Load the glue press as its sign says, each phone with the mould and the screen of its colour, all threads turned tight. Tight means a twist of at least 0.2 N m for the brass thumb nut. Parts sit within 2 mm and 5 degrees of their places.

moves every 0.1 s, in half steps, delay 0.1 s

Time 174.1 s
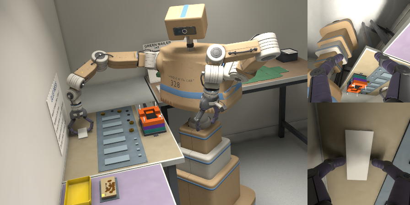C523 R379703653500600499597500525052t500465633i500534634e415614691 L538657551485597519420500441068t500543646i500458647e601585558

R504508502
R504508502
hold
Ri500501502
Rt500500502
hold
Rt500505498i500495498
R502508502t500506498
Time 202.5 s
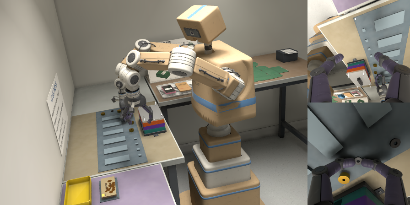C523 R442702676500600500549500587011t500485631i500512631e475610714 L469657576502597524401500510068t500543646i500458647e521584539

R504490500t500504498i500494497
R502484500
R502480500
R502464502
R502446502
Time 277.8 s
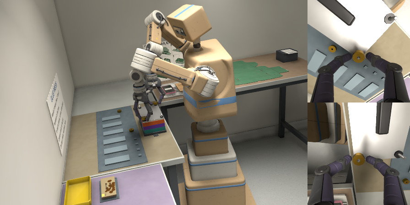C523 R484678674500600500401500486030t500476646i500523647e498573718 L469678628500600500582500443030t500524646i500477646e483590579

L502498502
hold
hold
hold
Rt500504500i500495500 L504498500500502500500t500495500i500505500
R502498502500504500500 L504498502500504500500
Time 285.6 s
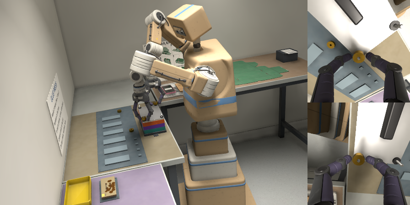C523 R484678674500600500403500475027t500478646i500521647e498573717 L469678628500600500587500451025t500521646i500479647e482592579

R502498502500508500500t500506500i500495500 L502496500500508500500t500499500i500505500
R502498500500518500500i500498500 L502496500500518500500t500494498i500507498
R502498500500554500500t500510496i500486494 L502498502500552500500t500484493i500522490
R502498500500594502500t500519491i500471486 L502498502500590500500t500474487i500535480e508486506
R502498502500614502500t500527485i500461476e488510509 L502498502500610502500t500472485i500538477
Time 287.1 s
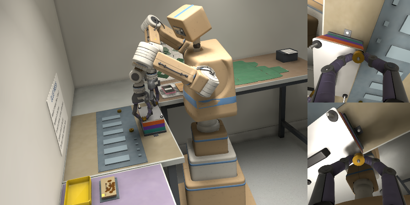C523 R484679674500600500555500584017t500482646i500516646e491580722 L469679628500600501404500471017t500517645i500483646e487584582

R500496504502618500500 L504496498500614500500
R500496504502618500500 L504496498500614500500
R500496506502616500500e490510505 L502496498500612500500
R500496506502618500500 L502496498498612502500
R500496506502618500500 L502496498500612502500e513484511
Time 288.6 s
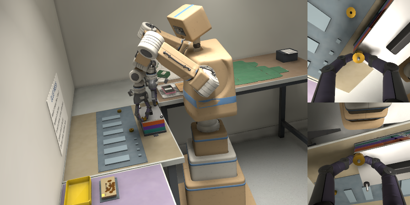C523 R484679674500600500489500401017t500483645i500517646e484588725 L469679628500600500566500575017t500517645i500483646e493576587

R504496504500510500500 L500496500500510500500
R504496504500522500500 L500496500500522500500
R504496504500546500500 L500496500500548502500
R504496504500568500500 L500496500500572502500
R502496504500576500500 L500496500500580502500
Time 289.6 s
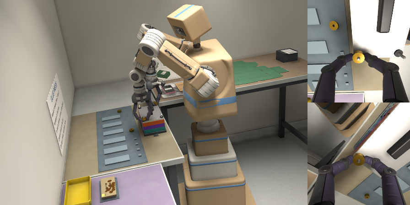C523 R484679674500600500432500426017t500483645i500517646e483590725 L469679628500600501598500518017t500517645i500483646e495575588

R502496502500498500500t500520491i500470485 L500496500498498502500t500479491i500530485
R502496502500494500500t500507497i500489496 L500496500498494502500t500493497i500511496
R504496502500482500500t500499500i500501500 L500496500500482500500t500501500i500499500
R502498502500466502500t500497500i500503500 L502496500500466500500t500503500i500497500
R502498502500436500500t500495500i500504500 L502496500500438500500t500504500i500495500e494506496
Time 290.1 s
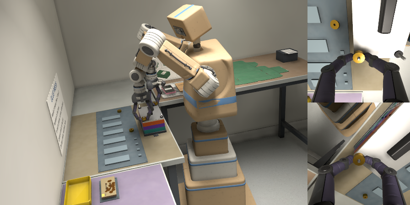C523 R484679674500600500439500420021t500482646i500519646e483590725 L469679628500600500596500527021t500519646i500482646e494575588

R504498502500408500500 L502498502500412500500
R504498500500394500500t500498500 L502498500500398500500
R502498500500392500500e510486495 L502498500500396500500
R502498500500390500500 L502498500500396500500
R502498500500392500500 L504498502500398500500t500501500i500499500e492510494
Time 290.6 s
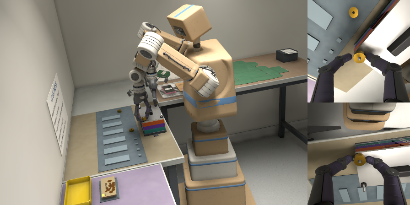C523 R484679674500600500521500402028t500478646i500522646e485587725 L469679628500600500546500589028t500523646i500478646e491578585

R502498500500394500500 L504496502500400500500
R502498502500390500500 L502496500500396500500
R502498502500392502500e510486495 L502498500500398500500
R502498500500394502500i500501500 L502498500500400500500
R502496500500402500500t500499500 L502498502500406500500
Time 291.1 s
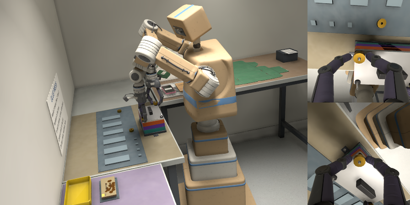C523 R484679675500600500593500463028t500477646i500522646e488584724 L469678628500600500456500590030t500524646i500477646e489581582

R502496500500416500500 L502498500498418500500
R502498502500448500500 L502498500498450500500
L502498502500482500500
hold
R502498500500500500500
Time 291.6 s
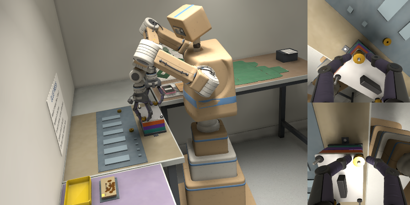C523 R484679675500600500599500512030t500477646i500523646e488583724 L469679628500600500419500559030t500524646i500477646e488583582

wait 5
R502498500
hold
hold
Rt500504500i500496500 Lt500495500i500504500
L504496502
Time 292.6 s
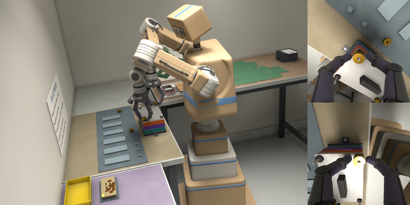C523 R484679674500600500599500512030t500477646i500523646e488583723 L469679628500600500419500559030t500524646i500477646e488583582

Ri500496500 L504496502500502500500t500495500i500504500
Rt500504500i500496500 Li500504500e502496504
R502498500500502500500i500496500 Lt500500499i500504500
Rt500501500i500501500 Lt500495498i500506498
R502498500500502500500t500508497i500485495 L502498500500502500500t500484494i500520492
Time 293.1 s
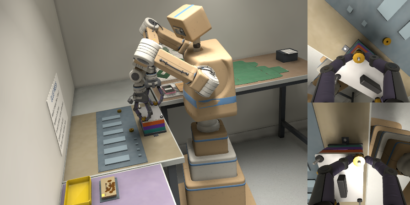C523 R484679674500600500599500511021t500481646i500519647e488583723 L469678628500600500420500560022t500520646i500481647e488582582

R502498500500504500500t500518492i500471486 L502498500500504500500t500474488i500533482
R502498500500508500500t500526487i500461478 L502498500500508500500t500472486i500537479
R502496500500518502500 L504498500500518500500i500537478
R502496500500544502500t500525487i500462478e500502500 L504498500500548502500i500537479
R502498500500570500500 L504498500500578502500
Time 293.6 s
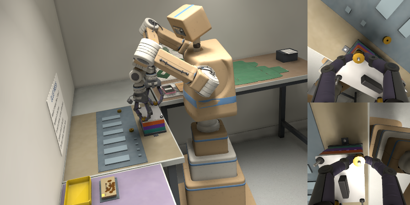C523 R484679674500600500600500505017t500483645i500517646e488583723 L469679628500600500424500565018t500517645i500483646e488582582

R502496500500582500500 L504496500500586500500
R502496502500586500500 L508496504500578498500
R502496502498580502500e494508502 L510498505500550498500
R502498500500570502500
R500498500500544500500
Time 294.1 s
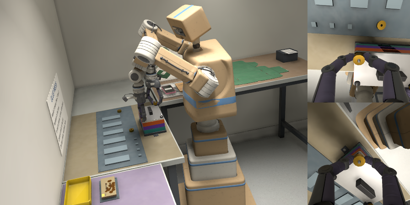C523 R484679675500600500577500436018t500483645i500518646e486585724 L468679628500600500476500597017t500517645i500484646e490580584

L508498502
hold
hold
hold
hold
hold
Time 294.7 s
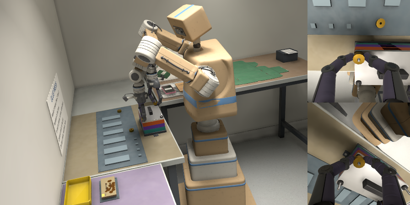C523 R485679675501600500568499427016t500484644i500517646e486586724 L468679628500600500477500597017t500517645i500484646e490580584

Rt500514494i500478490 Lt500484494i500522491
R496496494t500501500i500498500 Lt500499500i500502500
R496494494t500498500i500502500 L508494502t500502500i500498500
R496488496t500496500i500503500 L506488502t500504500i500497500
R498466498t500494500i500505500 L502466502500490500500t500506499i500494499e516482501
R496448502500496502500t500493500i500504499 L496446502500476502500t500506500i500494500
R473452519500480502500t500495501i500504500 L490446509500450502500t500504500
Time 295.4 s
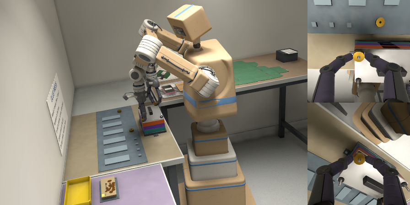C523 R484676674500600500568500426026t500479645i500522647e487584725 L469676628500600500475500597025t500522646i500480646e491579583

R442470535500460500500t500498501i500502500 L483462513500424500500
R413502551500442500500 L475480515500408498500
R399528559500432500500e489514523 L475494515500402498500
R395540564500426502500e485520513 L477498515500400500500
R397540562500428502500e482524503 L479498513500402502500
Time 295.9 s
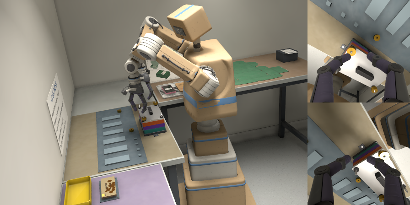C523 R464674686501600500593499463034t500475646i500525646e488583732 L463668632501600500415500553034t500526646i500475646e490579586

R393542564500426502500e476536497 L479496513500400502500
R393540562500426504500e468552496 L477498513500400500500
R399538559500430504500e464562494 L477498515500402500500
R409538555500436504500e465564484 L477498515500402500500
R424534546502446504500e471564476 L479498513500400500500e492514528
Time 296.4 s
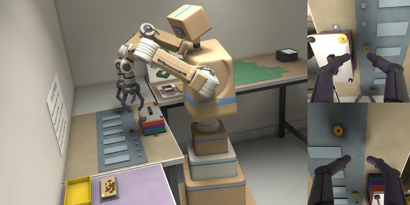C523 R437684702501600499597499526034t500475646i500525646e480596731 L456668636500600500406500466034t500526646i500475646e486585591

R442530533502456504500e476560471 L479498513500400500500e496512530
R465526520500472502500e483548477 L479502513500400500500e494512532
R484524509500488502500e489534487 L479516513500406500500e490522529
R496514502500496502500 L483552511500422500500e475544519
R502504500 L488586507500444502500e466562508
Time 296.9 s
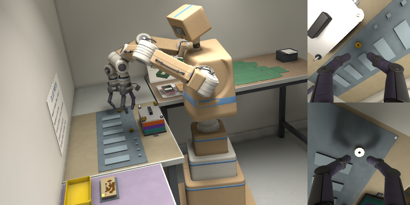C523 R425692708500600500586500551034t500475646i500525646e476606728 L450670640500600500466500406034t500526646i500475646e484590598

L494592502500468502500
L500578500
L504554500
L504538498
L502518498
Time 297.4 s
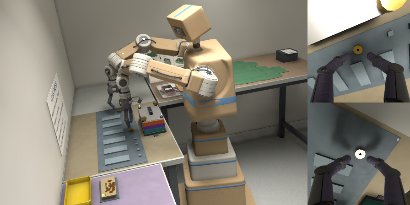C523 R425692708500600500586500552034t500475646i500525646e477605728 L449691640500600500485500401034t500526646i500475646e478602598

hold
hold
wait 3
R506498498 L504496498
hold
hold
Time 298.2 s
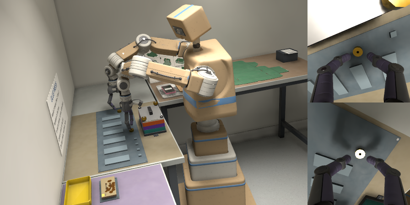C523 R425692708500600500586500552034t500475646i500525646e477605728 L449692640500600500485500401034t500526646i500475646e478602597

hold
R504512504 L502516502
R504526508e492530500 L502532504
R504530508e492534498 L502532504
R504522502e494526496 L504522500
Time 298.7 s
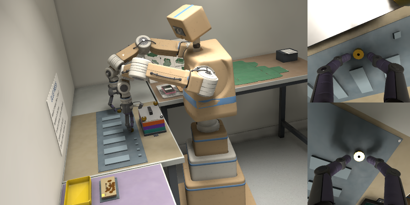C523 R426697709500600500586500552034t500475646i500525646e476609730 L448697641500600500485500401034t500526646i500475646e477606599

L504510498
hold
R504498500
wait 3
Rt500505500i500496500 Lt500496500i500504500
R504498500 L502498500
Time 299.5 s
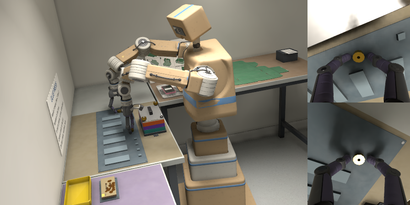C523 R426699709500600500586500552034t500475646i500525646e475610730 L449699641500600500485500401034t500526646i500475646e477606598

Rt500505500i500496500 Lt500496500i500504500
Rt500505500i500496500 L504498500t500496500i500504500
Rt500505500i500496500 Lt500496500i500504500
Rt500502500i500496500 Lt500496500i500504500
Rt500503499i500496499 Lt500499500i500502500
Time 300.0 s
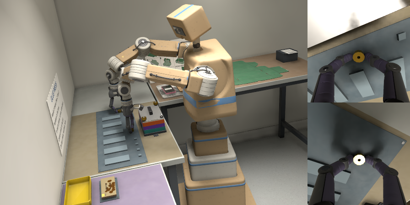C523 R426699709500600500586500552022t500482646i500520647e475610730 L449699641500600500485500401024t500520646i500480646e477606599

Rt500508497i500489496 Lt500494498i500510497
Rt500513495i500482493 Lt500490496i500517494
Rt500513495i500481493 Lt500488495i500519492
R506494500t500513495i500481493 L502494500t500487495i500519493
R506486500 L502488500
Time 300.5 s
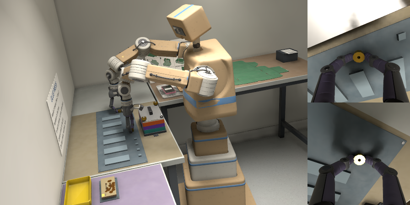C523 R426699709500600500586500552019t500483646i500519646e475610730 L449699641500600500485500401019t500518645i500482646e477606599

R508472496502492500500 L502472498
R513456489502480500500 L504452498
R525446475500460500500 L504426498
R538446462500434500500 L506400498500498498500
R547450451500418500500 L520390495500488498500e530434494
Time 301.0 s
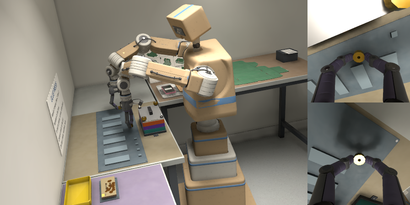C523 R429690706500600500573500568019t500483646i500519646e478601730 L449687641500600500485500401019t500518645i500482646e480598598

R553454445500408500500 L548390489500470500500e539422478
R553458443500406498500 L579414482500450500500e540428460
R553460445500406498500 L607448478500432498500e529452444
R551462447500406498500 L617472476500424498500e523468445
R551462445500406500500 L617484476500424498500e519478451
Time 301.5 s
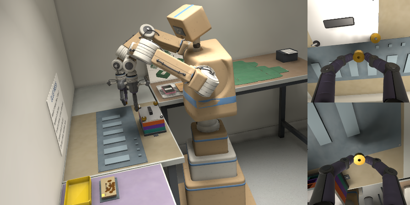C523 R440680693500600501506500600019t500483646i500519646e483591726 L464667638499600500518500402019t500518645i500482646e487583589

R549460445500408500500 L605490478500432498500
R551458445500404498500 L591490481500440498500
R549462447500408498500 L569492486500454498500
R547464451498412498500 L550496491500468496500
R542466458498424498500 L530498496500482496500
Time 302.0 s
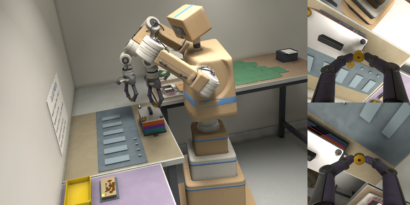C523 R454669677500600501423499564019t500483646i500519646e493578717 L489663632499600500570501428019t500518645i500482646e491579579

R536472464500436500500 L514498499500492498500
R527478473500450500500
R519484483500466498500
R511490489498482498500
R506494496498492500500
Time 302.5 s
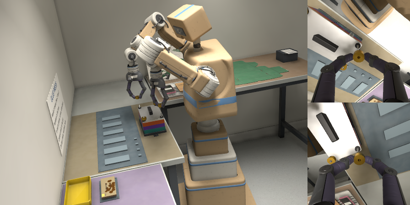C523 R461664670500600501403500524019t500483646i500519646e498574713 L492664632500600500574500433019t500518645i500482646e491579579

L502496502
hold
hold
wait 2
L502498502
R502498504 L502498504
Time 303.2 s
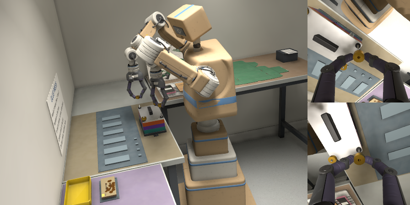C523 R461663669500600500402500520019t500483646i500519646e498574713 L492663632500600500574500433019t500518645i500482646e491579579

hold
hold
hold
R504518502 L504520502
R504538502 L504540502
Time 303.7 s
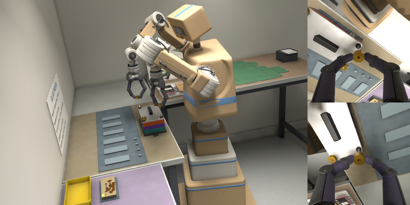C523 R461664669500600500402500520019t500483646i500519646e498574713 L491664632500600500574500433019t500518645i500482646e491579579

R502540502 L502542502
R502532502 L502532502
R504524502 L504524502
R504520502 L504520502
R502520502 L502520502
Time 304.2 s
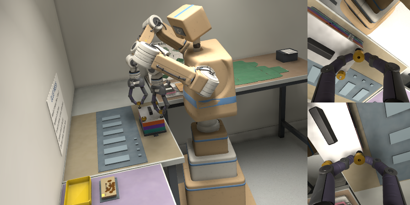C523 R462674670500600500402500520019t500483646i500519646e494579713 L492674633500600500574500433019t500518645i500482646e486586582

R502518502 L502520500e494508504
R502510502 L502512500e498504502
L504502500500500502500
hold
L502500502
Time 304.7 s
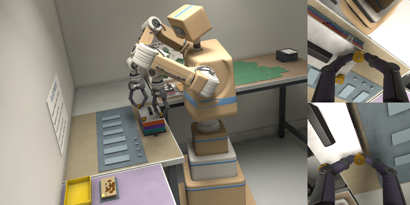C523 R462677670500600500402500520018t500483646i500519646e492580713 L492677632499600500574501433019t500518645i500482646e485586583

hold
hold
R502500500500522500500 L502500502500522500500
R502500500500548500500 L502500500500548500500
R500500500500580500500 L502500500500578500500
R500500500500602500500 L502500500500600500500
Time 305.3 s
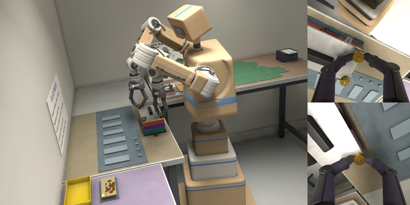C523 R462677670500600500409500542018t500483646i500519646e492581713 L492677632499600500556501417019t500518645i500482646e485586583

R500500500500614500500 L502500500500612500500e502496500
R500500502500618500500 L502500500500618500500
R500500502500618500500 L502500500498616500500
R500500502500620500500 L502500500498618500500
R500500502500620500500 L502500500500618500500e504494500
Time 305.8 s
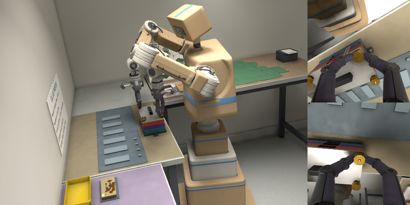C523 R461677670500600500489500599018t500483646i500519646e487586716 L492677632500600500460500408019t500518645i500482646e486586582

R500500502500616500500 L502500498500614500500
R500500504500616500500 L502500498500614502500
R500500504500616500500 L502500500500614502500
R500500504502616500500e496510498 L502500500500614500500e504496502
R502500504502618500500e500502498 L500500500498616500500
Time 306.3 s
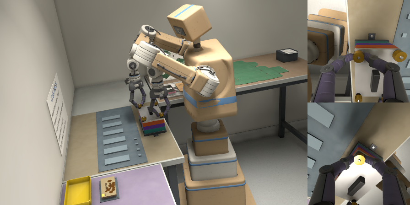C523 R461677670500600499581500559018t500483646i500519646e483591718 L492677632500600501401500488019t500518645i500482646e487584582

R502500504500618500500e500500500 L500500498498616502500
R502500504500618500500e498502502 L500500500500616502500
R502500504500616500500e500500500 L500500500500614500500
R504500504500618500500e500500500 L500500500500614500500
R504500504500620500500e498504500 L500500500500616502500
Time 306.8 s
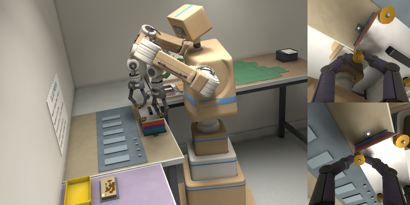C523 R461677670499600500591500460018t500484646i500519646e483591718 L491677632501600500439500579019t500518645i500482646e488582583

R504500502500618500500e500502500 L500500500500616502500
R504500502500618500500e498504500 L500500500500618502500
R504500502500618500500e500500500 L502500502500618500500
R504500502498618498500 L502500502500616500500
R504500502498618498500e498504500 L502500502500616502500
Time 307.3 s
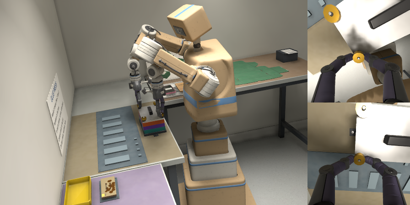C523 R462677670499600500500500400018t500484646i500519646e483592718 L492677633500600500546500589019t500518645i500482646e489581584

R504500500500620500500e502500496 L502500502500618502500
R504498500500618500500e502498494 L502500502500618500500
R502500500500610500500 L502500502500616500500
R502500500500594500500 L502500502500614500500
R502500500500558500500 L502500502500608500500
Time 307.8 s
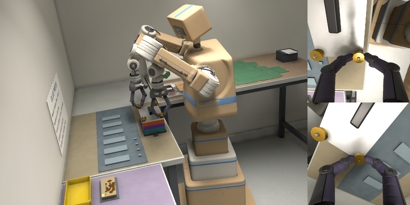C523 R462677670500600501421500439018t500483646i500519646e483592718 L492677633500600500599500515019t500518645i500482646e490580584

L502500502500592500500e504494504
L502500502500558500500
hold
hold
hold
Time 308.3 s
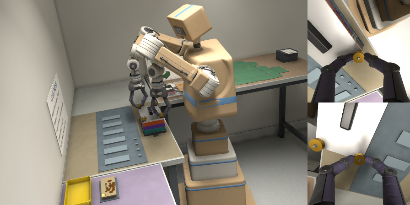C523 R462677670500600501412500453018t500483646i500519646e482593718 L492677633500600500593500462019t500518645i500482646e491579585

R502500502500498500500t500507498i500490497 Lt500494498i500510497
R502500502500494500500t500501500i500499500 L502500502500494500500t500499500i500501500
R502500502500480500500t500498500i500502500 L502500502500482500500t500502500i500498500
R502500500500462500500t500496500i500504500 L502500500500464500500t500504500i500496500
R502500500500430500500t500496500e508486498 L502498500500430500500
R502498502500400500500 L502498500500396500500
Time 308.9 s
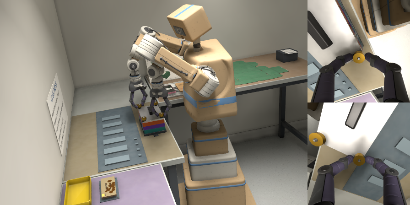C523 R462677670500600501423500436025t500480646i500522646e482593718 L492678632500600500598500481025t500521645i500479646e491579585

R502496502500388500500i500501500 L502498500500382500500i500498500
R502496500500384500500t500498500 L502498502500378500500t500501500e496506498
R502498500500382500500 L502498502500376500500
R502498502500382500500e516478491 L502498500500376500500
R500498502500382500500t500499500 L502498500500376500500
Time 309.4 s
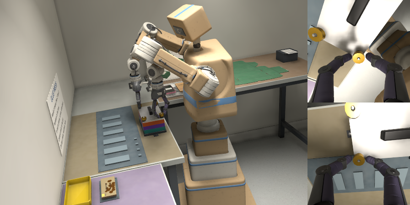C523 R462677670500600500526500404030t500477646i500523646e487586716 L491678632500600500554499584029t500523645i500477646e489581584

R500496500500384500500 L502498500498380500500
R502498500500382500500 L502498500498378500500e498506500
R504498502500380500500e519482487 L502498502500376500500
R502498502500384500500 L502498502500380500500
R502496502500384500500 L502496500500378500500
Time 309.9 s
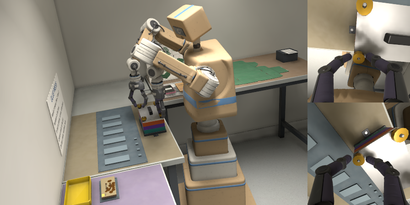C523 R462677670500600500597500476030t500476646i500523646e491581713 L491678632500600500449500586029t500523645i500477646e488583583

R502498502500382500500e504496494 L502498500500376500500
R502498500500382500500e498502498 L502498500500376500500
R502498500500384500500 L502498502500378500500
R502500502500384500500e500502498 L502498502500380500500e498504502
R502498502500380500500e494506502 L504498500500376500500
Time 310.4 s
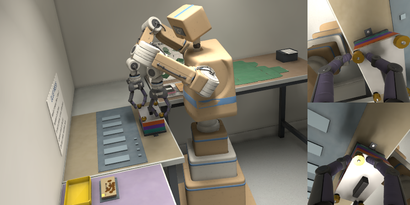C523 R461677670500600500576500565030t500476646i500523646e492580712 L491678632500600501400500504029t500523645i500477646e487584583

R502498502500380500500e494506502 L502498500500376500500
R502498500500382500500 L502498502500376498500
R502498500500382500500e500502498 L502498502500378498500
R502498502500382500500e494506502 L502498500500378500500
R502498502500382500500e492508504 L502498500500376500500
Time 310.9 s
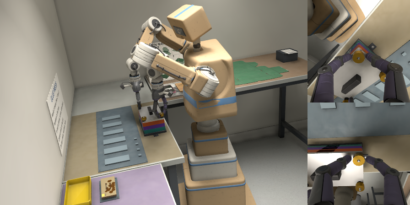C523 R461678670500600500469500595030t500476646i500523646e492581712 L491678632500600500462500408029t500523645i500477646e486586583

R502498500500382500500 L502498502500376500500
R502498500500386500500e498502498 L504498502500380500500e496504502
R504498502500390500500 L504498500500386500500
R502498502500406500500 L502498500500402500500
R502498500500442500500 L502498502500442500500
